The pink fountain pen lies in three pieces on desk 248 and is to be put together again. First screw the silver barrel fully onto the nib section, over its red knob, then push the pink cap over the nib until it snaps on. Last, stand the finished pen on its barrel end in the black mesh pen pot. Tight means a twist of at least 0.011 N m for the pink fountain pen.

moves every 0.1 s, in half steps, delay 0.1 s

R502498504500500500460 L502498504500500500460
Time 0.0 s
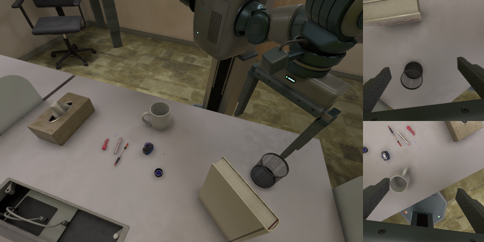C549 R451554380500600500445500583128e443501464 L551574312500600500445500583128e633515336

R498502504496500500460 L505508507500500500460
R494506503492502497460 L511524513500498500460
R487516505484502496460 L519548524500496500460
R481524504479504494460 L528572535500496500460
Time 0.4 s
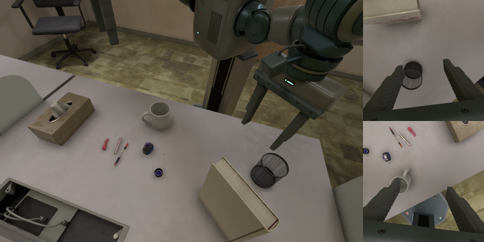C549 R450555380501600497445503584073e441501466 L553577313500600500444500583061e634517336

R475530505473504493470 L534592542500494500470e540572500
R472532503469506491500 L535604548500494500500e539544512
R471534505467506490500 L525606551500490500500e529516515
R469534507467506490500 L500604552500486500500e503530494
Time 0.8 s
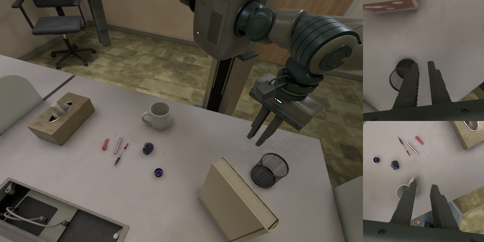C549 R446560380505598480448519583028e432505476 L558594320499600500441500581018e641529336

R473528505471504491500 L479588546500484498500
R482520502479502494500 L468556531500486498500
R490514501487502495500 L466526514500490500500
R494508501488502497500 L469508507500492500500
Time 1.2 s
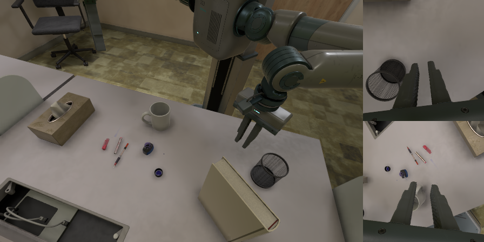C549 R441566381509593463452536580028e422514489 L554609327500600500434500575018e639540332

R493506505490502497500 L471504507500492500500e452660461
R493506505490500497500 L469504507500492500500e435688465
R491508505490500497500 L467504506500492500500e426666474
R492510503490502497500 L463504508500492500500e422626479
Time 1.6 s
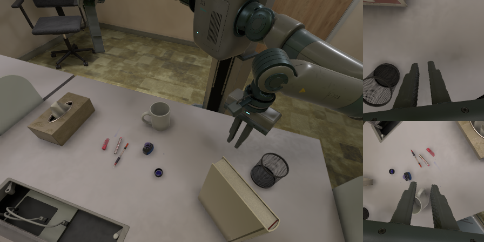C549 R440567381511590458453541578028e420516492 L549610327500600500430499572018e632560327

R487512505486502497500 L451498507498490500500e414580479
R485516506485502494500 L437494507498488500500e410542474
R483516506483502494500 L427488506498486500500e408514472
R479518504479504494500 L417486505498484500500e407496472
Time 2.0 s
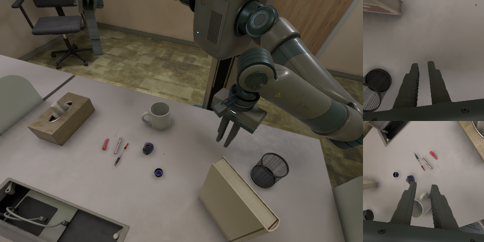C549 R437570381513586450455550574028e416521499 L537610328500600500425500566018e614578321

R479522504475504491500 L407486504500482500500e403484471
R477524506473504491500 L397484503500482500500e392484474
R473528507471504489500 L385482504500480502500e382484479
R471528507469504489500 L377480505500478502500e375478484
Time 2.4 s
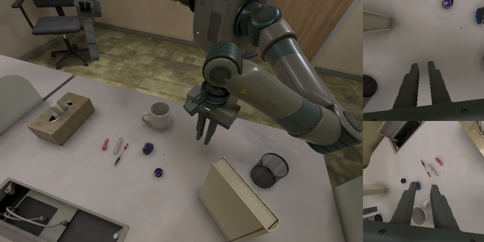C549 R433575381516576436460564566028e411531509 L519607328501600500418500557018e594575317

R471530507467502488500 L373482504500476502500e378464489
R471528507467502488500 L373480504498476502500e382448493
R471528507467504488500 L373480504498476502500e390440498
R471528509467504486500 L375480505498478502500e391432504
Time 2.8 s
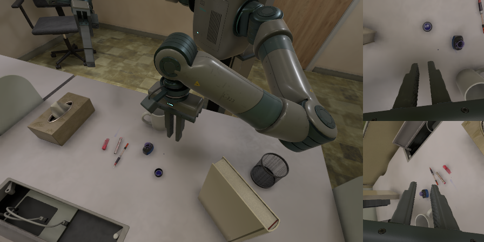C549 R427581382519560422467578552028e408545519 L495604329501600500410501544018e573567315

R471528509467504486500 L375482505500478502500e392426510
R469528509467502486500 L373486504500476502500e394428517
R469528509465502488500 L373492504498476504500e389448526
R469526509467502488500 L375506507498476504500e390474532
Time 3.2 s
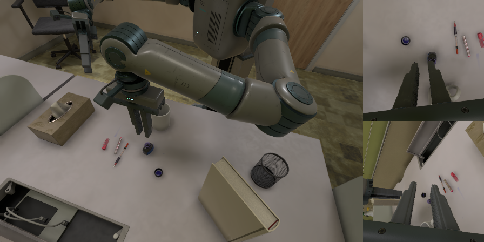C549 R421586383522541412475590535028e408562528 L472602329501600500405501530018e553554318

R471530509467502486500 L382532511500476502500e393504537
R471526509467502486500 L394556515500478502500e401522538
R471528511467502486500e519592510 L417586519500482502500e424542534
R471526511467502486500e544642505 L439602522500486502500
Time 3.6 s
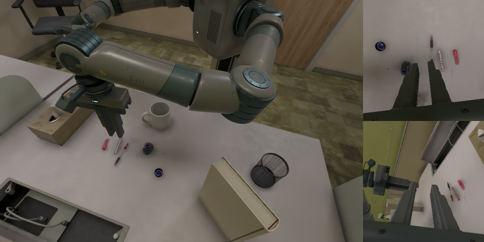C549 R416592385525521405483597517028e412582533 L452611331501600500401501516018e536556324

R471520509469504489500 L459608522500488504500
R475526509473502489500 L472600521500490504500
R479520510479502492500 L482574514
R489508507487502495500 L489544511500496502500
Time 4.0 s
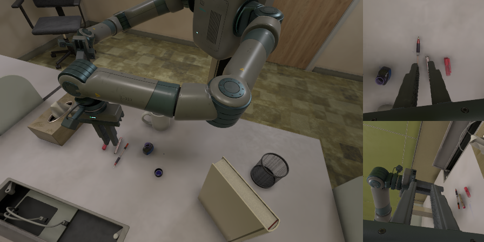C549 R410596386524503403490599501028e420604532 L446628335500600500400500510018e531565328

R498502504e519538488 L497520506
Re509520489 L500506502
hold
hold
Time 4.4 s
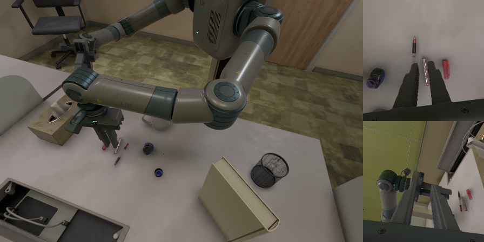C549 R410596387523500403491600498028e423609532 L445631335500600500400500509018e530567328

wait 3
R504496500 L504496502
R506496501
L504496500
L504496500
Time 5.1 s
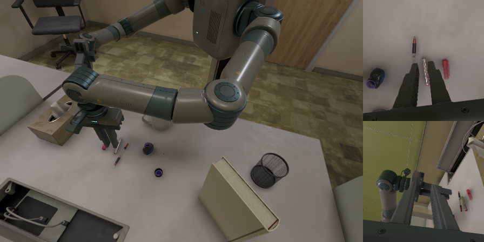C549 R410596386523500403491600498028e422608532 L445631335500600500400500509018e530567328

hold
hold
L501508506
L502518514
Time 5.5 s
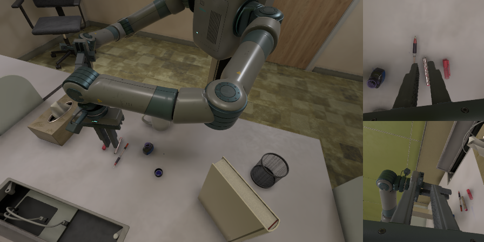C549 R410596386523500403491600498028e422608532 L445631335500600500400500509018e530567328

L503538525
L503550530500498500500
L503556530
L501550524
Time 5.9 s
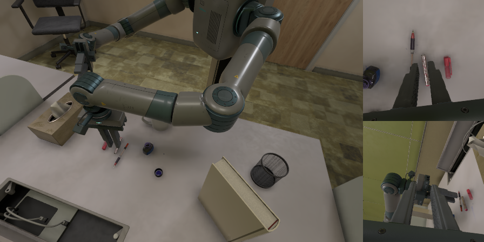C549 R410596387523500403491600498028e422608532 L445638339500600500400500508018e530571328

L502542514e493518507
L503532506
L502522502500500500500
L502514502
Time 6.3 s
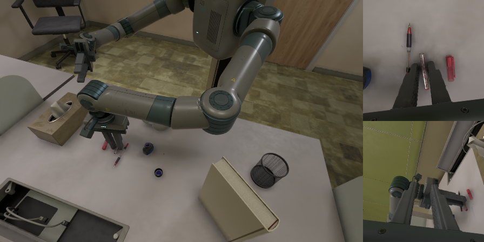C549 R410596387523500403491600498028e422608532 L445646342500600500400500508018e530574329

hold
hold
L502502502500500500491
L502498502
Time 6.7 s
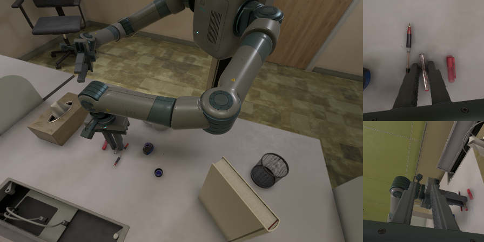C549 R410596387523500403491600498028e423608532 L445646342500600500400500508017e530575330

hold
L502498500500500500497
hold
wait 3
L502480502
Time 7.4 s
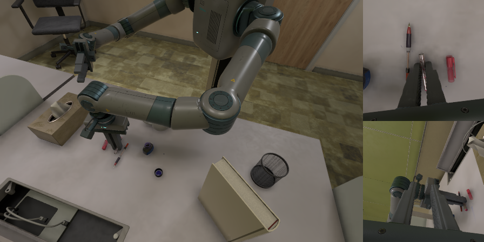C549 R410596387523500403491600498028e423608532 L445646342500600500400500508009e530575329

L500460502
L493430507500498500500
L484410514500496500500
L467402529500490500500
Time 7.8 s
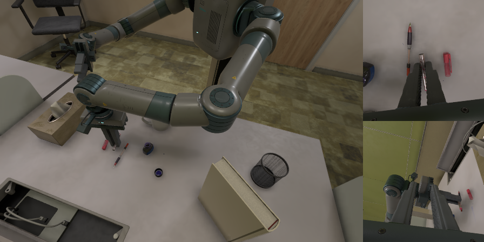C549 R410596386523500403491600498028e423608532 L444636343500600500400500507009e528570329

L453408543500484500500
L442416552500482500500e427452542
L436418553500480500500
L436420553500480500500
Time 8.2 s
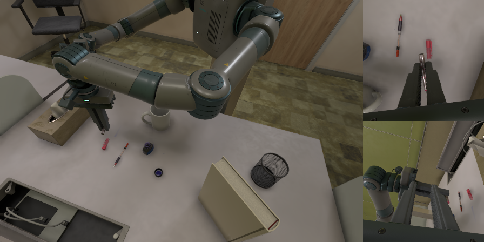C549 R410596386523500403491600498028e423608532 L436622350500600500400500498009e521564333

L436420555500480500500
L438420556498482500500
L438420556498482500500
L442428556500482502500
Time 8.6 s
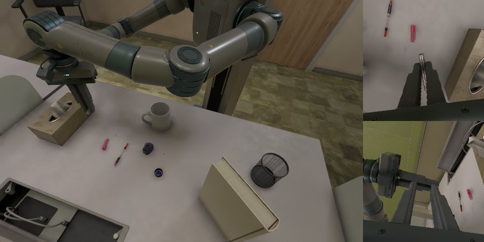C549 R410596387523500403491600498028e422608532 L423608359501600500401501486009e508555344

L450440557500484502500
L464460552
L479478548e469482541
L490490537
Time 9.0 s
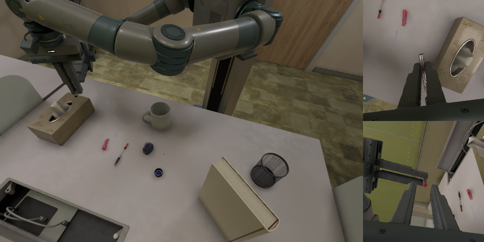C549 R410596387523500403491600498028e422608532 L414598370501600500403501477009e497548355

L495496524
hold
hold
L504498500
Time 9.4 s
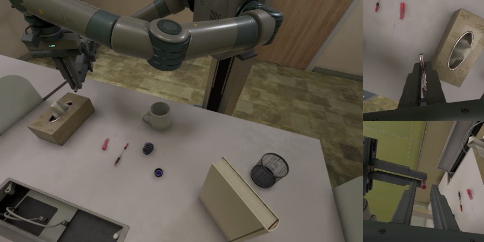C549 R410596387523500403491600498028e423608532 L413598374500600500403500477009e495547358

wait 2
L504498500500498500500
hold
L501498506
L499498512
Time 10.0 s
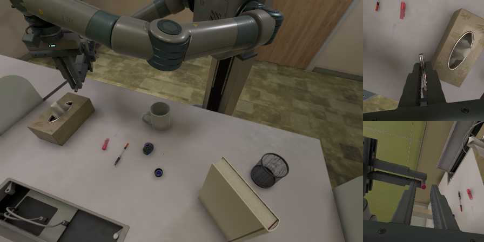C549 R410596387523500403491600498028e423608532 L413597374500600500403500477009e495547358

L496498522
L495498530
L496498534
L496498534
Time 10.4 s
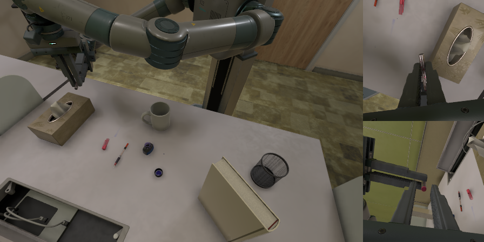C549 R410596387523500403491600498028e423608532 L412597379500600500403500477009e493547361

L497498526
L498498516
L501498508
hold
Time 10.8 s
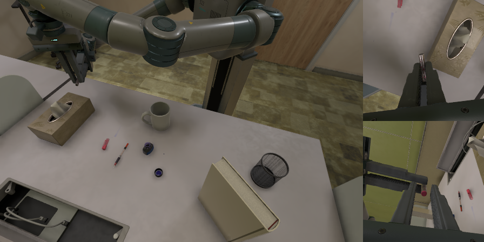C549 R410596387523500403491600498028e423608532 L411597382501600500403500477009e492547363

hold
hold
R502498500500500502481
hold
hold
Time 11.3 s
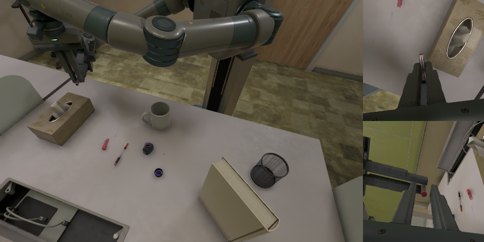C549 R410596387523500403490600498009e423608532 L411597383500600500403500477009e492547363

R504498498500500500500
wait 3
L504498500500500500509
hold
hold
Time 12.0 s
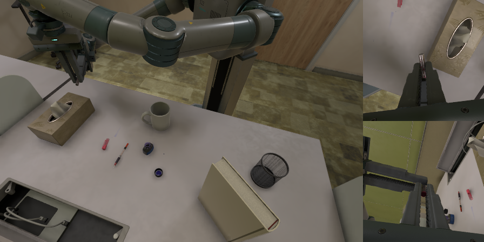C549 R410596387523500403491600498009e423609532 L411597383501600500403500477015e492547363

R502496500
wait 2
L504498496
L508496485
L512496465
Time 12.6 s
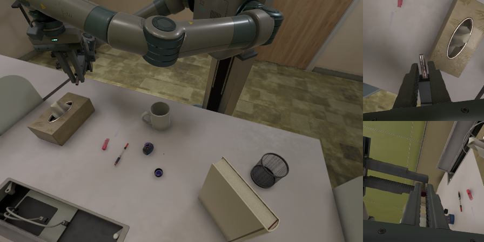C549 R410596387523500403491600498009e423608532 L411597382501600500403501477018e492547363

R504498498 L521498436
L530502413500504500500
L543518404500510500500e544508442
L552534409500516500500e553522435
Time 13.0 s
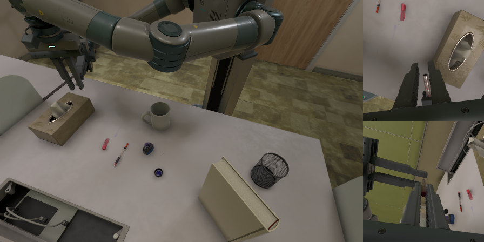C549 R410596387523500403491600498009e423608532 L415598368501600500402501479018e498548355

L559548416500522500500e560530432
L563556424500526500500
L564560428500528500500
L566562429500528500500
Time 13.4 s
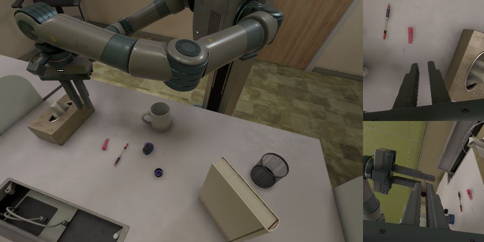C549 R410596387523500403491600498009e423608532 L424607355500600500400500492018e506552345

L566564429500528500500
L564562428502528500500
L564562430500528500500
L564562430500526500500
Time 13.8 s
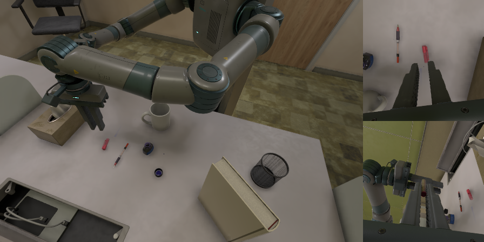C549 R410596386523500403491600498009e423608532 L436619342500600500400500510018e519560334

L561558434500526500500
L557554440500524498500e551522473
L543540454500518500500
L530526469500512500500
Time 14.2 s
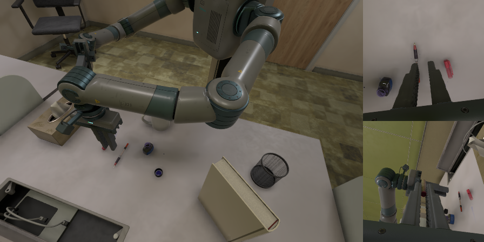C549 R410596386523500403490600498009e423609532 L447630329500600500404500527018e533566327

L516510486
hold
hold
hold
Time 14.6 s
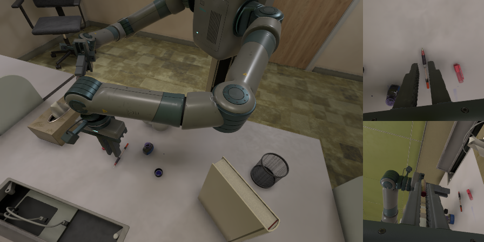C549 R410596386523500403490600498009e423609532 L449632327500600500404500529018e535567326

hold
hold
L500498502
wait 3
L502510500
L500524500
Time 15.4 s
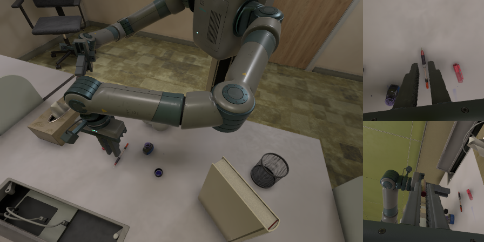C549 R410596386523500403491600498009e423609532 L449632328500600500404500529018e534567326

L500546500
L500558498500502500500
L500556498
L500542500
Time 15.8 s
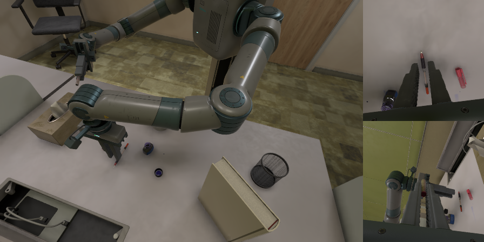C549 R410596386523500403491600498009e423609532 L448639327500600500404500529018e534571326

L502528500
L502516500
hold
hold
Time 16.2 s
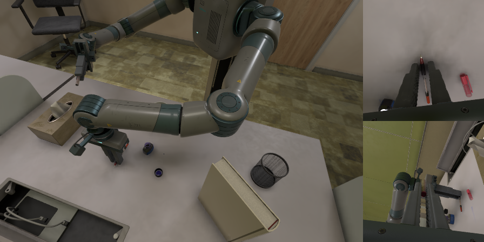C549 R410596386523500403490600498009e423609532 L448646327500600500405500530018e534574327

hold
L502498502500500500489
hold
hold
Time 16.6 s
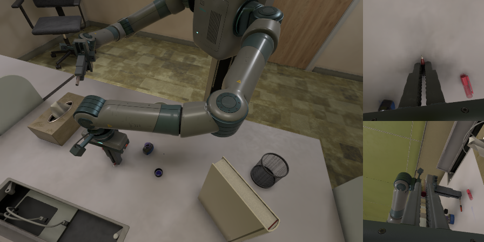C549 R410596386523500403490600498009e423609532 L448646327500600500405500530008e534574327

hold
L502498500500500500497
hold
hold
L502480502
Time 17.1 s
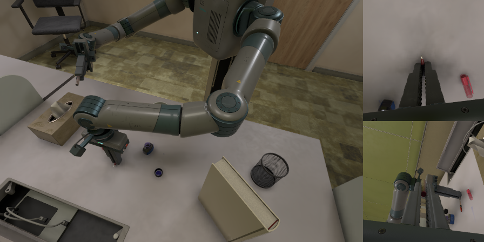C549 R410596386523500403490600498009e423609532 L448646327500600500405500530007e534574327

L500460502
L493428505500494500500
L485406510500488500500e475452505
L466396520500480500500e454446517
